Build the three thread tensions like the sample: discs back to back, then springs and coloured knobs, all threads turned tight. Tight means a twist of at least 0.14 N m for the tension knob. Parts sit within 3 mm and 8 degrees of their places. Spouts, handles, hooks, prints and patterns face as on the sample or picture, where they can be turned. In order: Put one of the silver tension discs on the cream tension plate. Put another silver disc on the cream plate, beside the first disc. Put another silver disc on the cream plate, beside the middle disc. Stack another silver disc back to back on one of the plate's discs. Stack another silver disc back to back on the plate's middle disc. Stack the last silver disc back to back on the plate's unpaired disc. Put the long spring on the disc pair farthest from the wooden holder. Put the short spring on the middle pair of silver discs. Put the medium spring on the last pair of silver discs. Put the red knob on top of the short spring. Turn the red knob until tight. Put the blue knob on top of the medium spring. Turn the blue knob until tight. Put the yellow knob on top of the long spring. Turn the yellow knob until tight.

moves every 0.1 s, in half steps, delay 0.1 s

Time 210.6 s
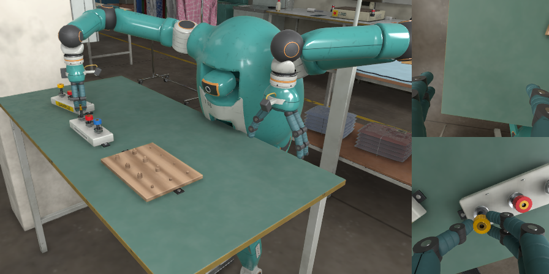C526 R392610544499600500525500403016t500483645i512516646m488516646e403546618 L546597451501600500426500567126t500575645i512426647m488426647e619536465

R503500500499610498500
R503500500502612499500t500510496i500492497m500492497e500492497
R502500499502610499500t500511496i500491497m500491497
R502500499500612500500
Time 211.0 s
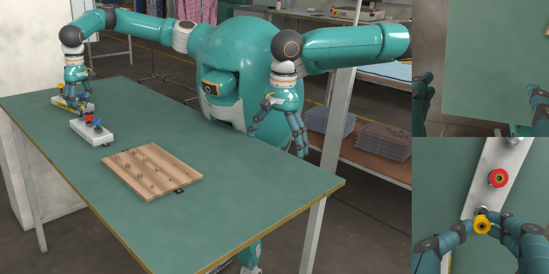C526 R393610544500600500446500416016t500484645i512516646m488516646e403545618 L545596451501600500426501567126t500575645i512426647m488426647e619536465

R502500499500612500500
R502500499500610500500
R502500499502612499500t500509496i500492497m500492497e500492497
R502500499502612499500t500508497i500493497m500493497
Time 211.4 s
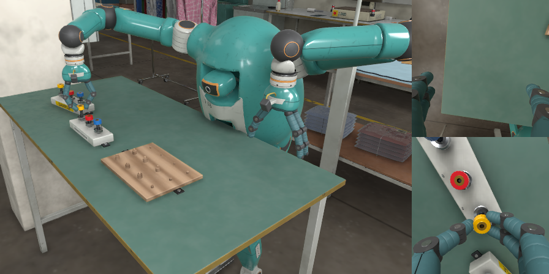C526 R393610543500600500401500483016t500483645i512516646m488516646e403545617 L545596451501600500426501567126t500575645i512426647m488426647e619536465

R500500497500612500500t500507498i500493498m500494498
R499500498500612500500
R499500498500612500500t500506498i500495498m500495498
R499500498500610500500t500502499i500498499m500498499e500494497
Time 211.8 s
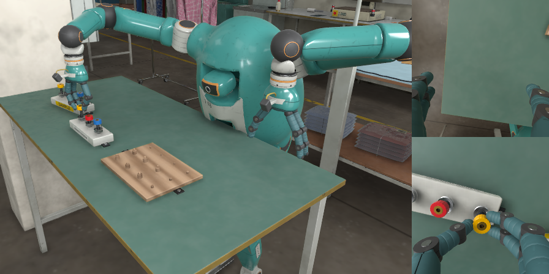C526 R393610543500600500422500562016t500483645i512516646m488516646e403544617 L545596451501600500426501567126t500575645i512426647m488426647e619536465

R499500498500602500500t500500499i500501500m500501500
R500500500500566500500t500498500i500502500m500502500
R500502500500524500500t500497500i500503500m500503500
R500500500i500503500
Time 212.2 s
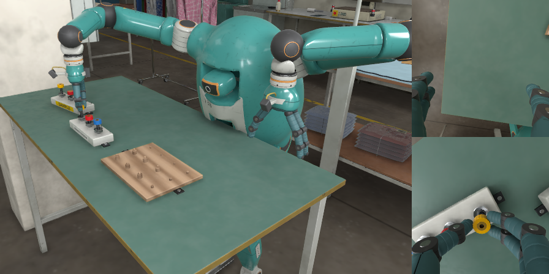C526 R392610543500600500481500598020t500481645i512518646m488518646e404543616 L545596451501600500426500567126t500575645i512426647m488426647e619536465

hold
R500500500500492500500t500499500i500502500
R501500502500452500500t500499500m500501500
R503500500500412500500t500499500
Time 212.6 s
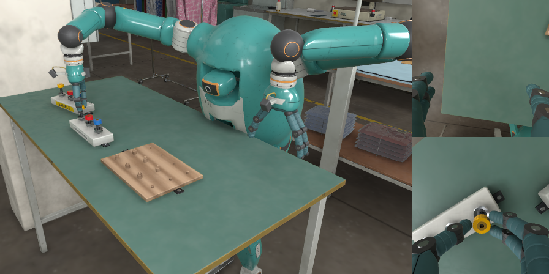C526 R392610543500600500479500598024t500479645i512520646m488520646e404544616 L545596451501600500426500567126t500575645i512426647m488426647e619536465

R503500500500394500500t500499500e500498500
R501500502500390500500m500501500
R500500503500388500500
R500500503500388500500
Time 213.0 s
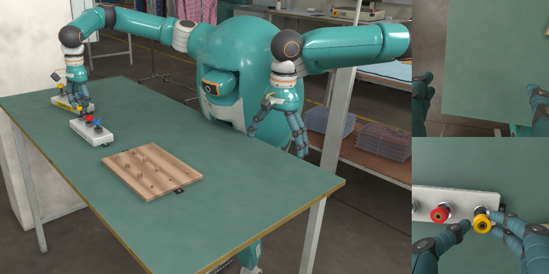C526 R393610543500600501419500559025t500478645i512521646m488521646e404544616 L545596451501600500426500567126t500575645i512426647m488426647e619536465

R500500503500388500500
R500500503500390500500e501498504
R498500501498388501500
R498498501497388500500
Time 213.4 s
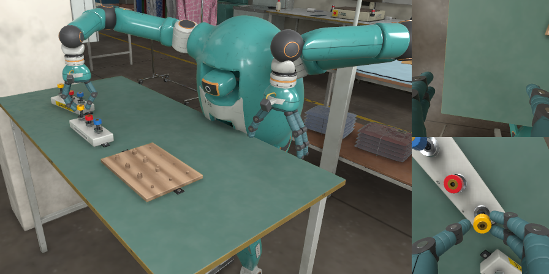C526 R393610544500600501402500480026t500478645i512521646m488521646e403545617 L545596451501600500426500567126t500575645i512426647m488426647e619536465

R498502501500390500500
R498500501500390500500
R497500500500390500500e500498500
R497500500500388500500
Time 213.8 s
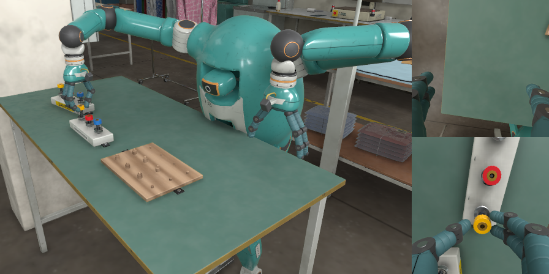C526 R393610544500600500449500414026t500478645i512521646m488521646e403546618 L545596451501600500426500567126t500575645i512426647m488426647e619536465

R499500498500388500500
R500500500500390500500
R497500500498388501500e500500500
R497500500498388501500
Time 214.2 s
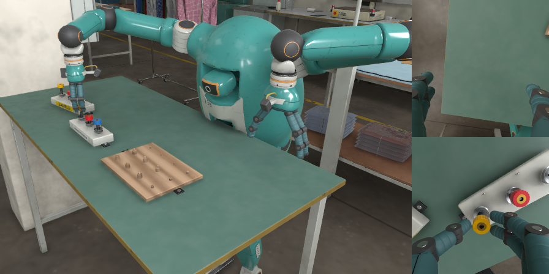C526 R392610544500600500530500405026t500478645i512521646m488521646e403546618 L545596451501600500426500567126t500575645i512426647m488426647e619536465

R499498498500388500500
R500502497500390500500
R500500497498390501500e499500496
R500500500500388500500
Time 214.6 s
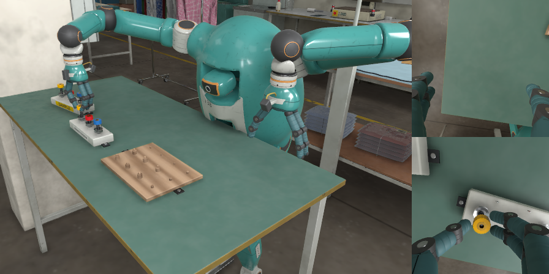C526 R392610543500600500591500458026t500478645i512521646m488521646e403547617 L546596451501600500426500567126t500575645i512426647m488426647e619536465

R502498499500388500500
R500500497498388501500
R500502497498388501500e500500500
R502500499500390500500t500503500i500497500m500497500
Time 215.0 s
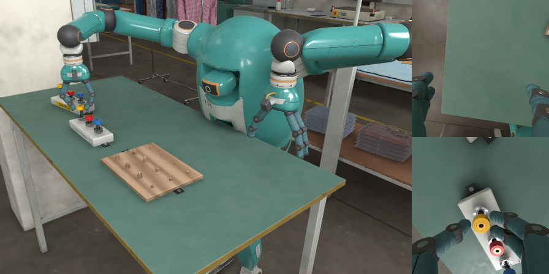C526 R392610543500600500592500539026t500478645i512521646m488521646e403548617 L545596451501600500426500567126t500575645i512426647m488426647e619536465

R502498499500390500500i500498500m500498500
R502502499500404500500i500497500m500498500
R500500500498482501500t500504500i500495500m500496500
R498500501500564500500t500504500m500496500e501492502
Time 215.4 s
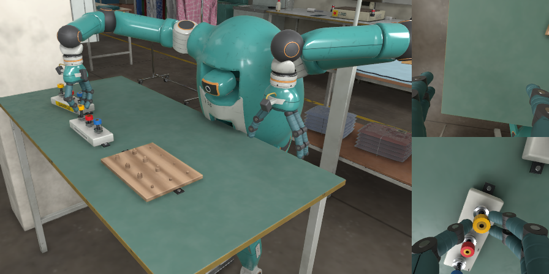C526 R392610543501600500537500593021t500481645i512519646m488519646e403548617 L546596451501600500426500567126t500575645i512426647m488426647e619536465

R498500501500602500500t500504500i500501500m500496500
R498500501500610500500t500499500m500499500
R500500503502610499500t500505498i500495498m500497499
R500500503502612499500t500509496i500490497m500494498
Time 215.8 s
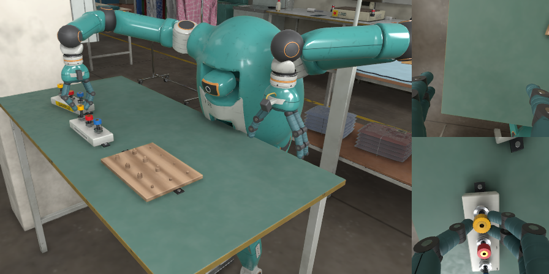C526 R392610543500600499584500554019t500482646i512519647m488517647e403547617 L546596451501600500426500567126t500575645i512426647m488426647e619536465

R500502503500610500500t500514495i500489497m500491497e501494502
R500500503500610500500m500491497
R501500502502612499500t500509497i500494498m500495498
R501500502502612499500t500510497i500492498m500494498
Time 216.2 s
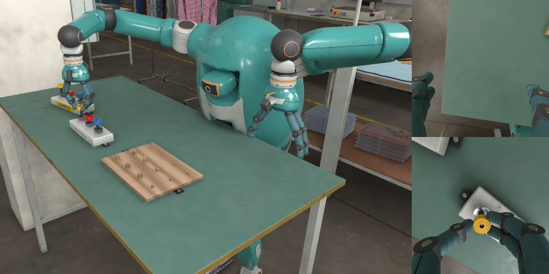C526 R392610543500600499597500474016t500483645i512516646m488516646e403547617 L545596451501600500426500567126t500575645i512426647m488426647e619536465

R502500503500612500500t500511495i500491497m500493497e501494502
R504500502500610500500t500513495i500490497m500492497
R503500500500610500500t500512495
R503500500500612500500m500491497e500494497
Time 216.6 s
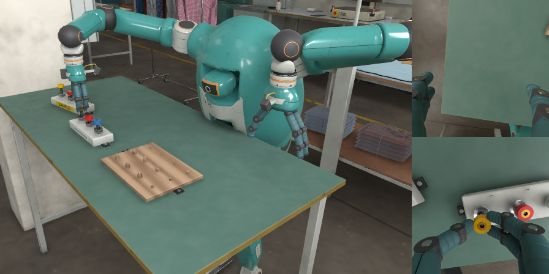C526 R392610544500600500545500411016t500483645i512516646m488516646e403546618 L545596451501600500426500567126t500575645i512426647m488426647e619536465

R503500500500612500500
R503500500500610500500
R502500499500610500500
R502500499500612500500e500494497
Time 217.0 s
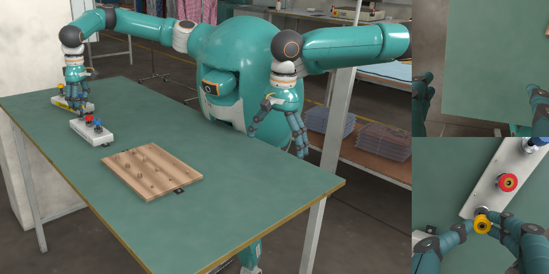C526 R392610544499600500465500406016t500484645i512516647m488516646e403545618 L545596451501600500426500567126t500575645i512426647m488426647e619536465

R503500498499612498500
R502500499499612498500
R502500499502610499500
R500500497502612499500
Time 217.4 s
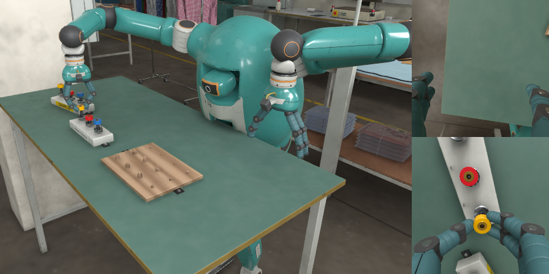C526 R393610543500600500407500464016t500484645i512517647m488516646e404545618 L545596451501600500426500567126t500575645i512426647m488426647e619536465

R500500497500612500500t500508497i500493497m500495498e500492497
R500500497500612500500t500509496i500492497m500494498
R500500497500610500500t500511496i500491497m500493498
R499500498500610500500t500507497i500494498m500495498
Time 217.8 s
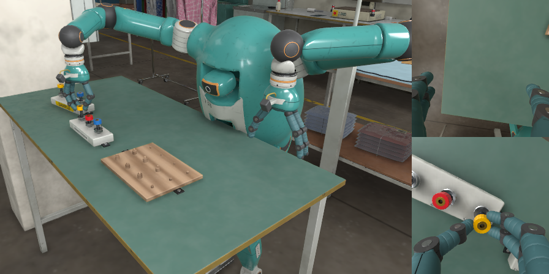C526 R393610543500600500411500545016t500483645i512517646m488516646e404544617 L546597451501600500426500567126t500575645i512426647m488426647e619536465

R499500498500610500500t500502499i500498499m500498499
R499500498502604499500t500499500i500501500m500501500e500492497
R500500500502566499500t500498500i500502500m500502500
R500500500500524500500t500497500i500503500m500504500
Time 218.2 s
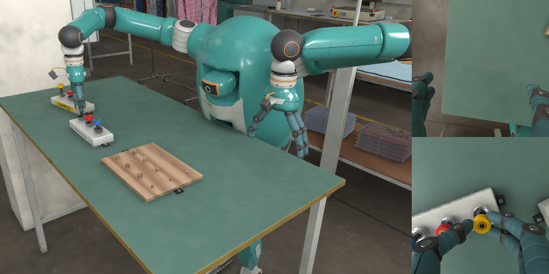C526 R393610543500600500471500596018t500482645i512517646m488517646e404544616 L545596451501600500426501567126t500575645i512426647m488426647e619536465

Ri500503500
Rt500498500i500503500
R500500500500492500500m500501500
R500500500500454500500t500499500i500501500
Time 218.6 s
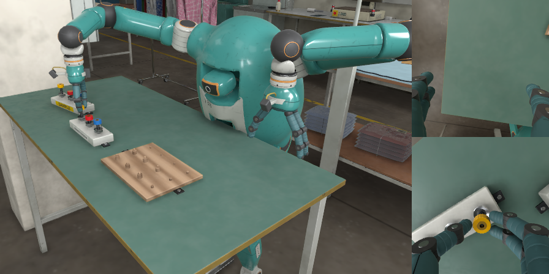C526 R393610543500600500480500598024t500479645i512521646m488520646e404543616 L546596451501600500426500567126t500575645i512426647m488426647e619536465

R501500502500412500500t500499500m500501500
R501500502500394500500t500499500
R501500502498390501500
R501500502500388500500e501496504
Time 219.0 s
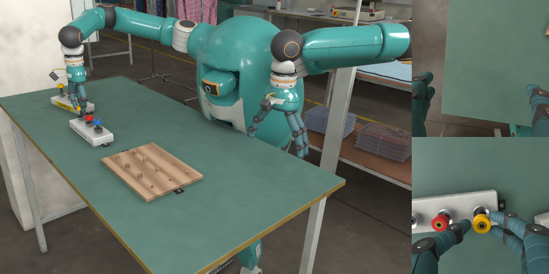C526 R393610543500600500433500574026t500478645i512521646m488521646e403544616 L545596451501600500426500567126t500575645i512426647m488426647e619536465

R500500503500390500500
R500500500500390500500
R500500503500388500500
R500500503500388500500
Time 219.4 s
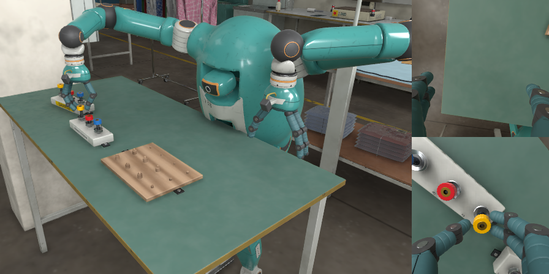C526 R393610543500600500400500501026t500478645i512521646m488521646e404544617 L546596451501600500426500567126t500575645i512426647m488426647e619536465

R498500501500390500500
R498500501500388500500e500498500
R498500501500388500500
R497500500500390500500
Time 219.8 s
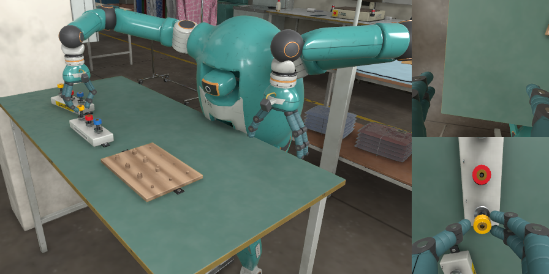C526 R393610544500600500433500426026t500478645i512521646m488521646e403545617 L545596451501600500426500567126t500575645i512426647m488426647e619536465

R497500500500388500500
R498500501500390500500e500500500
R497500500500388500500
R499500498500388500500
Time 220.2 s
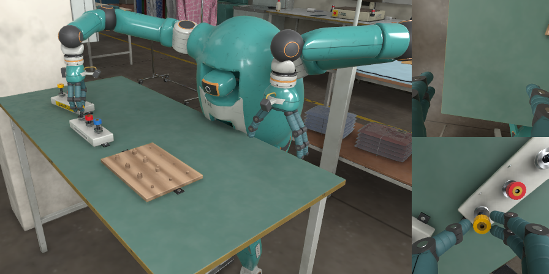C526 R392610544500600500509500400026t500478645i512521646m488521646e403546617 L545596451501600500426501567126t500575645i512426647m488426647e619536465

R499500498500390500500
R499500498500388500500e500500500
R499500498500388500500
R500500497500390500500
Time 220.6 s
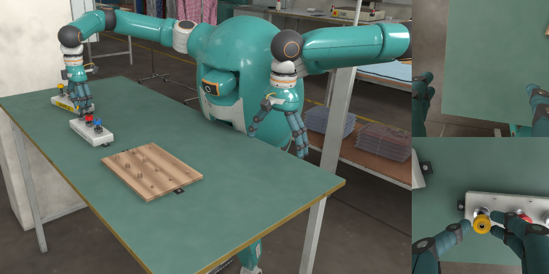C526 R392610543500600500580500441026t500478645i512521646m488521646e403547617 L545596451501600500426500567126t500575645i512426647m488426647e619536465

R502500499500390500500
R500500500500388500500e500498500
R499500498500388500500t500503500i500497500m500497500
R500500497500390500500t500506498i500495499m500496499
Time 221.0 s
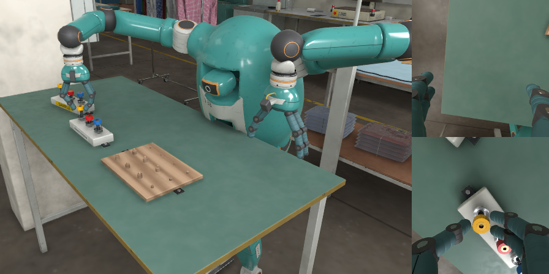C526 R392610543500600500598500520026t500478645i512521646m488521646e403547617 L545597451501600500426500567126t500575645i512426647m488426647e619536465

R502500499498404501500t500503500i500497500m500498500
R500500500500480500500t500504500i500496500m500496500
R498500501500560500500t500498501i500496501m500497501
R498500501500600500500i500496500e501494502
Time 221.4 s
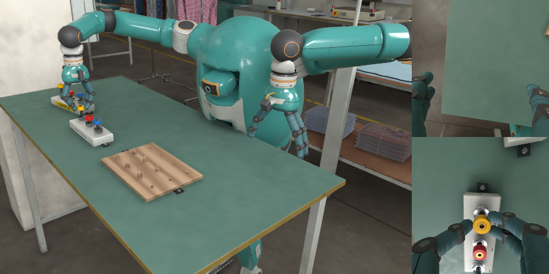C526 R392610543500600500574500568020t500481645i512518646m488519646e403548617 L545596451501600500426501567126t500575645i512426647m488426647e619536465

R500500503500608500500t500505499i500497499m500497499
R500500500500608500500t500518493i500489495m500488495
R500502500500608500500t500528486i500481491m500479491
R500500500499606498500t500527485i500479490m500479490e501492502
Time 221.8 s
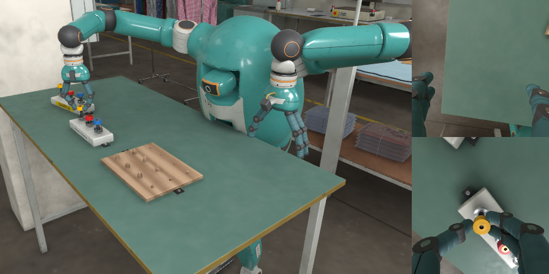C526 R392610543500600500600500497016t500483645i512515646m488517647e403547617 L546596451501600500426500567126t500575645i512426647m488426647e619536465

R500500500499606498500m500478490
R502498499500608500500t500527485i500479490m500477489
R500498497500608500500
R500498497500608500500
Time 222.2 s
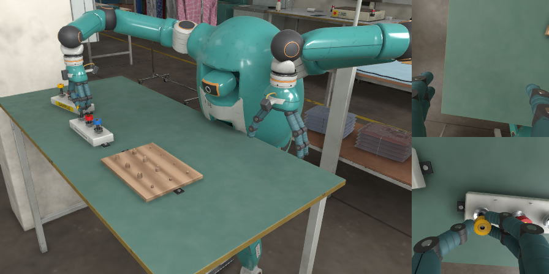C526 R392610544500600500567500426013t500485644i512514645m488517646e403547618 L546596451501600500426501567126t500575645i512426647m488426647e619536465

R499498498500606500500e500494497
R499498498500606500500
R499498498500608500500
R499498498500608500500e500494497
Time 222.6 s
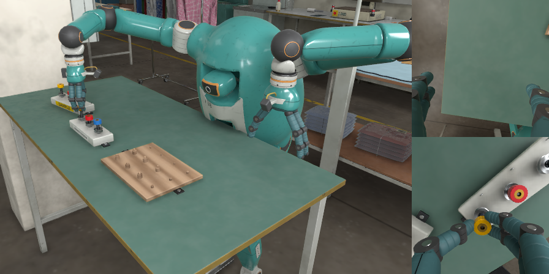C526 R393610544500600500494500400013t500485644i512514645m488517646e403546618 L546596451501600500426500567126t500575645i512426647m488426647e619536465

R499498498500608500500
R497498500500610500500
R497498500502608499500
R498498501502610499500e500492497
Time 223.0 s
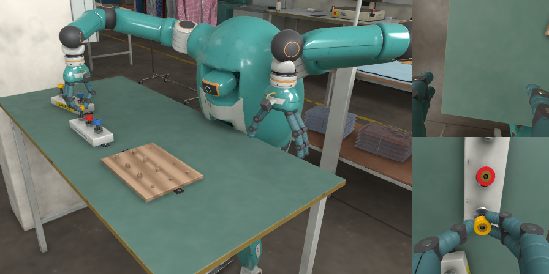C526 R393610543500600500424500435014t500485644i512514645m488517646e403545618 L546596451501600500426500567126t500575645i512426647m488426647e619536465

R498498501502610499500
R497500502503610500500
R498500504503602500500t500526486i500484493m500474489
R499498506500566500500
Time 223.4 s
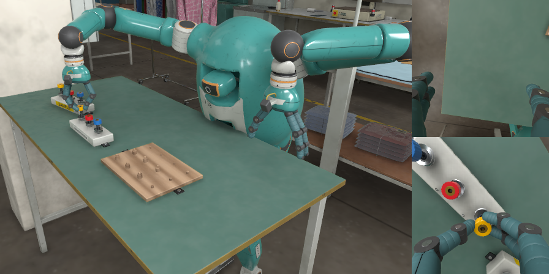C526 R393610542500600500400500509012t500485644i512510644m488518646e403545616 L546597451501600500426500567126t500575645i512426647m488426647e619536465

R500498510t500526486i500489495m500470487
hold
hold
R501498512t500514494i500495498m500484495
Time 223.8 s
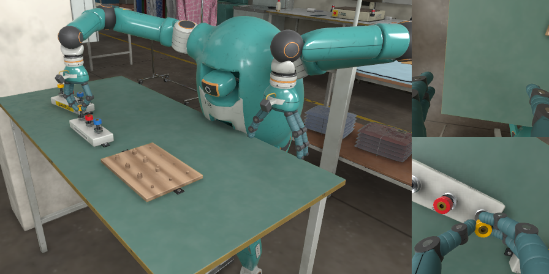C526 R393610541500600499407500536010t500486644i512507644m488520647e403545616 L545597451501600500426500567126t500575645i512426647m488426647e619536465

R501496512t500499500i500499500m500499500
Rt500498500i500501500m500501500
R501496512t500498500i500502500m500502500
R501486512t500497499i500504499m500503499
R501474512t500493500i500514500m500507499
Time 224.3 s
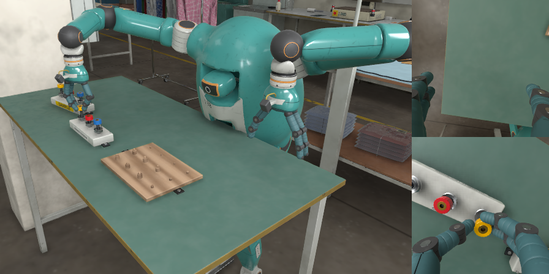C526 R393610542500600499407500537015t500483644i512508645m488522647e403545616 L545597451501600500426500567126t500575645i512426647m488426647e619536465

R503456513503502500500t500492501i500517501
R505444514i500518500m500502500
R517446519t500496501i500508501m500498500
R530450532i500502501
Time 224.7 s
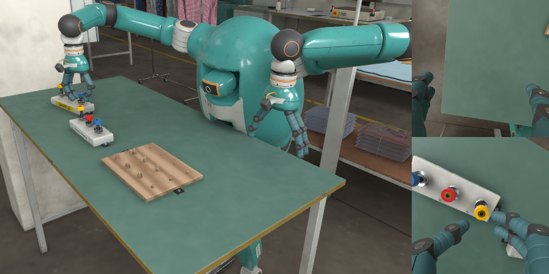C526 R394600544500600500407500538033t500476645i512525646m488527646e404542618 L546596451501600500426501567126t500575645i512426647m488426647e618536465

R537460542e518474547
R541470544
R532480536
R521488524
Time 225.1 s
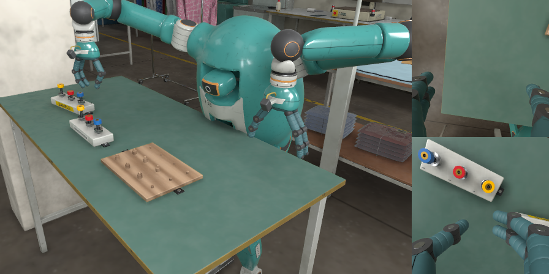C526 R402592553500600500407500537033t500475645i512525647m488525646e408537627 L546596451501600500426500567126t500575645i512426647m488426647e619536465

R511494511t500499500
hold
hold
hold
